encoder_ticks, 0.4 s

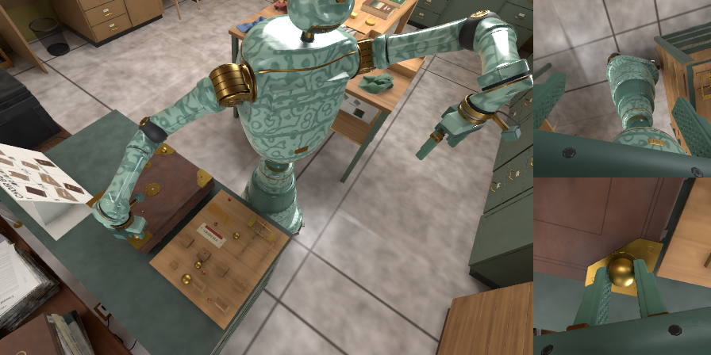R joints -29 48 42 84 90 -109 -143, 185 -657 103, 0 0 -100, 55 83 0, 25. L joints 134 35 -113 91 161 -114 88, 445 194 508, 0 0 -100, 0 -100 0, 110. Torso joints 487. Base. Camera 638 -447 1008, -46 29 -84, 41 91 8
1718,2596,2527,3008,3071,810,423,25,3575,2446,765,3083,3881,751,3044,110,487,0,0,2048

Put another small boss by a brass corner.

1720,2595,2523,3004,3066,818,555,0,3575,2446,765,3082,3881,751,3044,110,487,0,0,2048
